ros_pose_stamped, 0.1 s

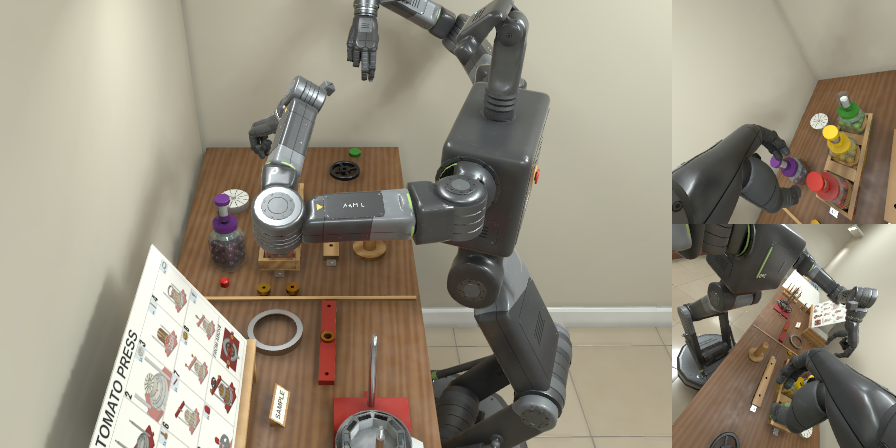R 370 -315 373, 2 0 -100, -29 96 0, 26, tips 15 26 124, 23 67 125, 7 67 125, -10 40 65, -21 39 59. L 469 50 314, 2 1 -100, -96 28 -1, 45, tips 16 -17 125, 23 -76 125, 6 -76 125, -10 -40 66, -21 -39 59. Base. Camera -139 1238 1191, 28 -73 -63, -93 -36 0
right_pose: {position: {x: 0.3705, y: -0.3147, z: 0.3730}, orientation: {x: -0.144, y: 0.989, z: 0.000, w: 0.011}}
right_gripper: {position: 0.0262}
right_thumb: {thumb_x: 0.0148, thumb_y: 0.0259, thumb_z: 0.1240}
right_index: {index_x: 0.0234, index_y: 0.0671, index_z: 0.1254}
right_middle: {middle_x: 0.0068, middle_y: 0.0672, middle_z: 0.1249}
right_ring: {ring_x: -0.0095, ring_y: 0.0397, ring_z: 0.0654}
right_little: {little_x: -0.0213, little_y: 0.0389, little_z: 0.0595}
left_pose: {position: {x: 0.4694, y: 0.0498, z: 0.3136}, orientation: {x: -0.599, y: 0.800, z: -0.002, w: 0.009}}
left_gripper: {position: 0.0446}
left_thumb: {thumb_x: 0.0157, thumb_y: -0.0167, thumb_z: 0.1247}
left_index: {index_x: 0.0232, index_y: -0.0760, index_z: 0.1255}
left_middle: {middle_x: 0.0064, middle_y: -0.0764, middle_z: 0.1250}
left_ring: {ring_x: -0.0096, ring_y: -0.0402, ring_z: 0.0659}
left_little: {little_x: -0.0209, little_y: -0.0392, little_z: 0.0594}
base: {forward: 0.0000, left: 0.0000, turn_left: 0.000}

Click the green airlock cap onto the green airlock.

right_pose: {position: {x: 0.3709, y: -0.3155, z: 0.3727}, orientation: {x: -0.144, y: 0.989, z: 0.000, w: 0.012}}
right_gripper: {position: 0.0265}
right_index: {index_x: 0.0234, index_y: 0.0670, index_z: 0.1254}
right_middle: {middle_x: 0.0068, middle_y: 0.0673, middle_z: 0.1249}
right_ring: {ring_x: -0.0096, ring_y: 0.0400, ring_z: 0.0648}
right_little: {little_x: -0.0215, little_y: 0.0391, little_z: 0.0600}
left_pose: {position: {x: 0.4698, y: 0.0491, z: 0.3132}, orientation: {x: -0.599, y: 0.800, z: -0.002, w: 0.009}}
left_gripper: {position: 0.0448}
left_thumb: {thumb_x: 0.0159, thumb_y: -0.0168, thumb_z: 0.1247}
left_index: {index_x: 0.0232, index_y: -0.0757, index_z: 0.1255}
left_middle: {middle_x: 0.0064, middle_y: -0.0763, middle_z: 0.1250}
left_ring: {ring_x: -0.0096, ring_y: -0.0402, ring_z: 0.0657}
left_little: {little_x: -0.0215, little_y: -0.0392, little_z: 0.0589}
base: {forward: -0.0010, left: 0.0019, turn_left: -0.007}
